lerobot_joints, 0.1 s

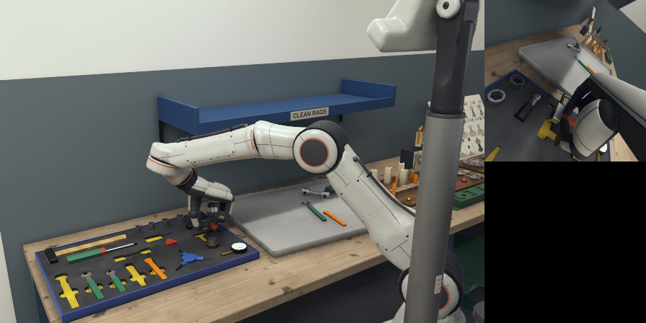R joints -39 37 69 -74 115 84, 621 275 861, 4 -6 -100, 20 -98 6, 0, tips 25 51 154, 26 81 157, 9 64 89, -14 61 79, -31 60 72. Torso joints 344. Base. Camera -526 694 1436, 87 -39 -29, -41 -91 -1
{"j1.pos": -39.5, "j2.pos": 37.4, "j3.pos": 68.8, "j4.pos": -73.9, "j5.pos": 114.6, "j6.pos": 84.3, "grip.pos": 0, "thumb_x.pos": 24.9, "thumb_y.pos": 51.3, "thumb_z.pos": 154.2, "index_x.pos": 25.8, "index_y.pos": 81.1, "index_z.pos": 156.5, "middle_x.pos": 9.0, "middle_y.pos": 64.0, "middle_z.pos": 89.0, "ring_x.pos": -14.3, "ring_y.pos": 60.7, "ring_z.pos": 79.5, "little_x.pos": -31.2, "little_y.pos": 59.6, "little_z.pos": 72.4, "t1.pos": 343.5, "forward.pos": 0.0, "left.pos": 0.0, "turn_left.pos": 0.0}

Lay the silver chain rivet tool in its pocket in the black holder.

{"j1.pos": -40.6, "j2.pos": 43.3, "j3.pos": 60.4, "j4.pos": -76.0, "j5.pos": 123.2, "j6.pos": 83.0, "grip.pos": 0, "thumb_x.pos": 27.0, "thumb_y.pos": 61.3, "thumb_z.pos": 150.0, "index_x.pos": 27.0, "index_y.pos": 71.3, "index_z.pos": 151.9, "middle_x.pos": 9.0, "middle_y.pos": 64.0, "middle_z.pos": 89.0, "ring_x.pos": -14.8, "ring_y.pos": 60.5, "ring_z.pos": 79.4, "little_x.pos": -30.4, "little_y.pos": 58.9, "little_z.pos": 72.5, "t1.pos": 343.5, "forward.pos": 0.0, "left.pos": 0.1, "turn_left.pos": 0.0}
